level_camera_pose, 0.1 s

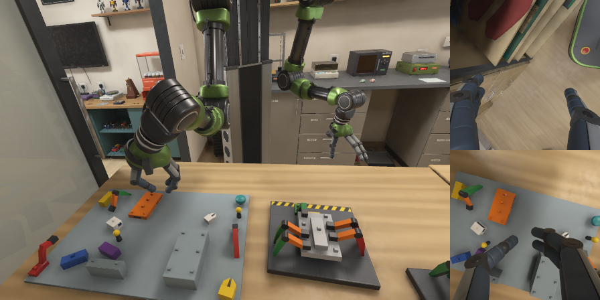R -187 330 434, -7 96 28, 98 1 20, 21, tips 0 -20 145, 12 19 147, -12 19 147. L 473 514 803, 19 91 -38, -40 42 81, 126, tips 0 75 145, 12 -74 147, -12 -74 147. Base. Camera 1312, -4 48 87, 100 8 0
R453582359493596528598501520021t500500500i500500500m500500500 L618628451519591462460542581126t500500500i500500500m500500500 B500500500

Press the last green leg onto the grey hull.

R433583365498595530600504494021t500499500
